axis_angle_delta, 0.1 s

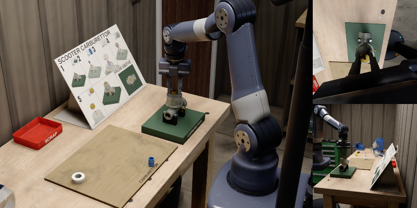R 419 -252 158, -1 1 -100, -98 -22 1, 27. Base. Camera -122 1259 1017, 33 -80 -50, -93 -38 0

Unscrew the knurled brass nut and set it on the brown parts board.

position: 0.1 -0.1 0.1; rotation: 0.00 -0.02 1.00 29.6; gripper: 2.2
base: 0.0 0.0 0.0
